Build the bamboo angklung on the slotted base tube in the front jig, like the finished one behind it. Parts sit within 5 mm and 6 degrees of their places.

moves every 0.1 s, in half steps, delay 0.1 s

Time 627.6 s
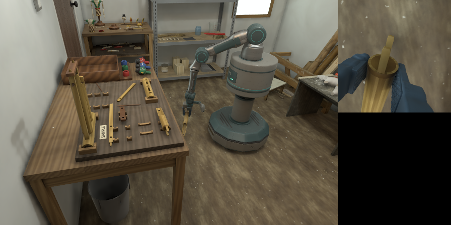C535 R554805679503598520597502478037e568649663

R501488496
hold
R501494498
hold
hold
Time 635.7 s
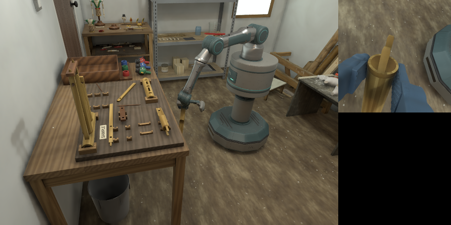C535 R539737609513575565598501479037e571607592

R526532591
R531540607497500497500
R533540609495502496500
R534540612494502498500
R534540612494502498500
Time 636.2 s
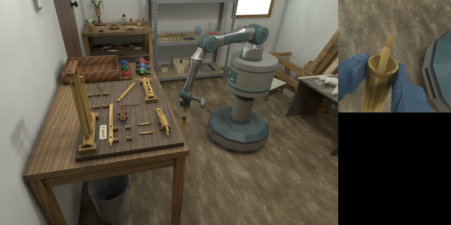C535 R547748635516577562597498477037e564608607

R534542612494500498500
R534542612494500498500
R536540613494502498500
R534538612494502498500
R534540612494502498500
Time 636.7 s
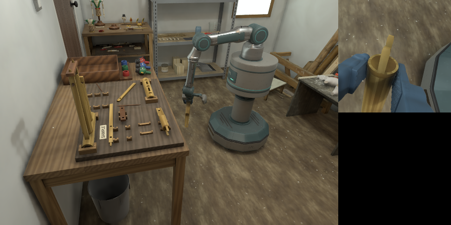C535 R555758661518580557597495476037e559612624

R534540612492500500500
R534540612492500500500
R534538612494500500500
R534540612493502502500
R534540612491502504500
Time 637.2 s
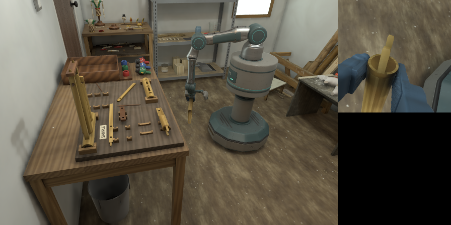C535 R564769690520584551597492476037e557620653

R534540612491500504500
R534538612493500504500
R534538612493500504500
R534538612492502506500
R534538612491502508500
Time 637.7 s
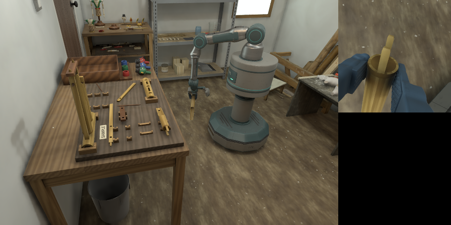C535 R573781719518589542597492476037e567628685

R534538612491500510500
R535536610489500509500
R534534606490500512500
R528528589492500512500
R522522567495500511500
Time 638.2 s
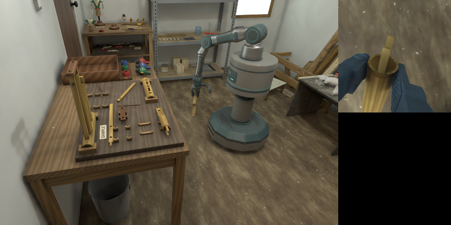C535 R582791747511594533597498475037e586637711

R512512545
R507506525501500504500
R503500511
hold
hold
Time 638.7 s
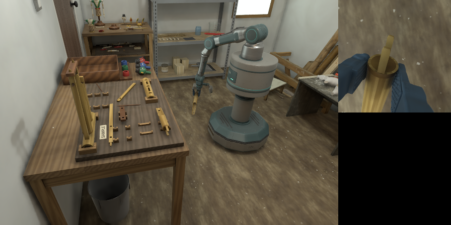C535 R584794756506595532597502475037e595641717

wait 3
R501496498
hold
R501496498
hold
hold
B501501500
B504507500
B509516500
B514526500
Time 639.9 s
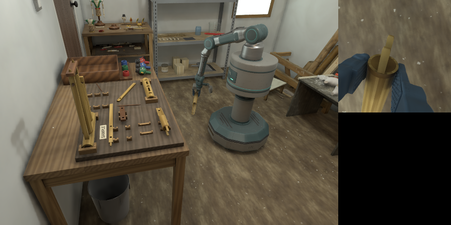C535 R583794754506595531597502475037e595641716

B519535499
B524542499
B527548499
B530553500
B532558500
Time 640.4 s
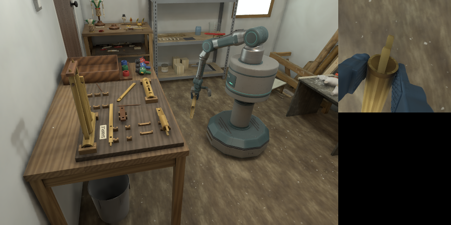C535 R577794734506595532597502475037e588641696

B534561499
B535562499
B536562499
B535561500
B533559500
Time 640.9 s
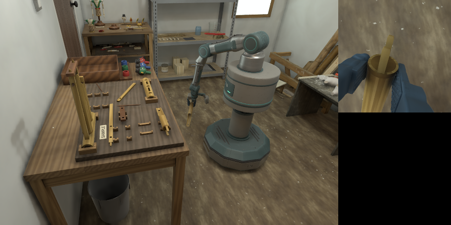C535 R566794700506595532597502475037e577641662

B530555500
B528549499
B524542499
B520535499
B515528500
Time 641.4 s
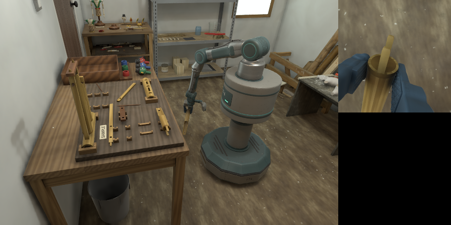C535 R555794669507595532597502475037e565641629

B511519500
B506510500
hold
hold
hold
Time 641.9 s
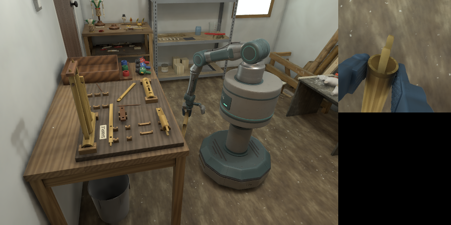C535 R552794662507595532597502475037e563641623

hold
R501500496
R500504492
R498512485
R497518480
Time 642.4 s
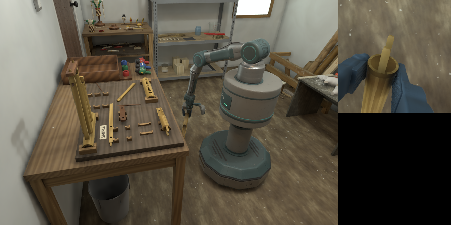C535 R552795661507595532597502475037e563642623

R497522476
R497522476499498502500
R497520476
R498520479
R496516484
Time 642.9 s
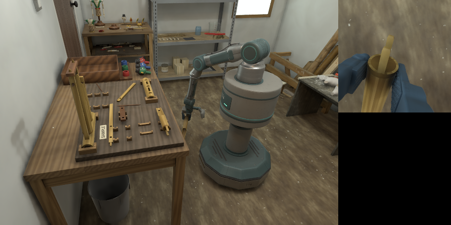C535 R551802655506595531597502475037e563647619

R499514487
R498508493
R499506496
R501506496
R501506496
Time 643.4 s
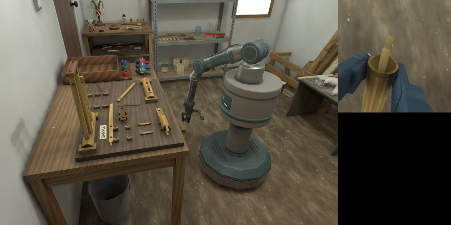C535 R551805653506595531597502475037e563652616

R501504498
R501502498
hold
R501498498
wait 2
R501496496
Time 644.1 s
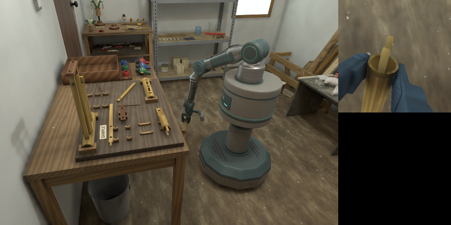C535 R551807652506595531597502475037e563654615

R500496494
R497496489502500499500
R496494486
R494494484
R492496483500498500500
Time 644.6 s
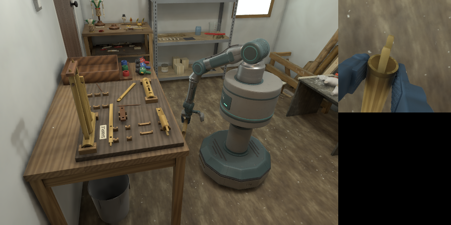C535 R550807650507594532597502475037e562653614

R489496480500496500500
R485496479
R479496477500496500500
R476498476499496502500
R474498474499494502500
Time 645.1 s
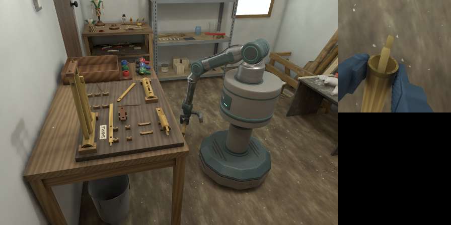C535 R546806645506594533598501478037e557653609

R473496471
R473496469500494500500
R472496467500494500500
R474498467500494500500
R472498467500494500500
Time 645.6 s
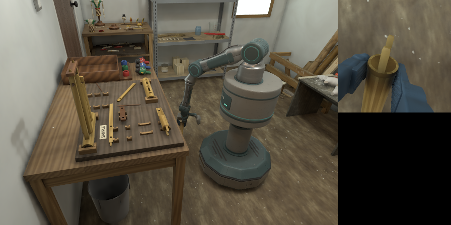C535 R539806638504594533598502482037e553653604

R474498467499494502500
R474496467
R474496467500494500500
R472496467500494500500
R475496466500494500500
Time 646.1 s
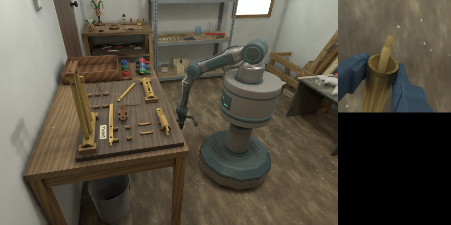C535 R532806630503594533599502487037e549653597

R475496466499494502500
R475496466499494502500
R475498466499494502500
R477498466500494500500
R477496464500496500500
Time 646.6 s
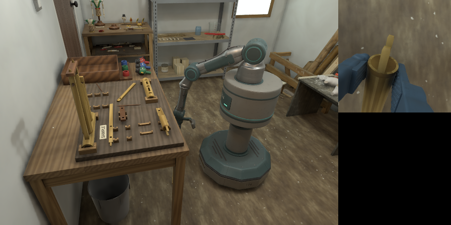C535 R525806621500594533600502492037e545653590

R477496464500496500500
R477498464500494500500
R480498463500494500500
R482498461500496500500
R486496461
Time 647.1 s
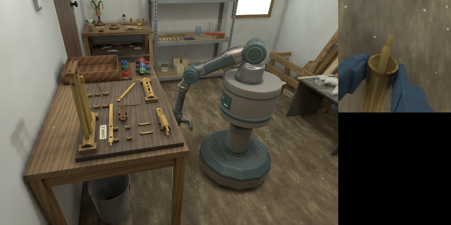C535 R519806612499594533600502497037e542653582

R491498460500498500500
R495498459499498502500
R500498456
R502496457
R502496457
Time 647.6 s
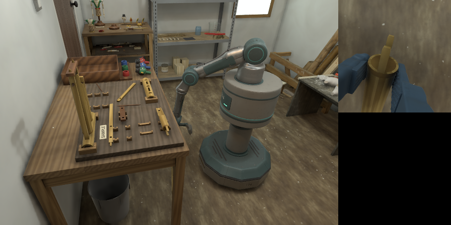C535 R517807600498594533600502499037e539653572

R500496458
R500496458
R502496459
R500496463
R500498471
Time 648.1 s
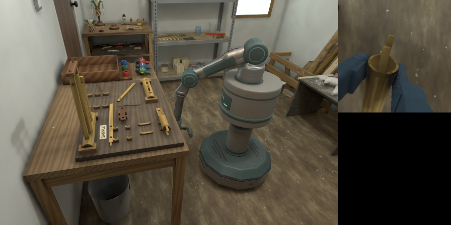C535 R517806590498594533600502499037e537652566

R499498481
R503496490
hold
R500496500
hold
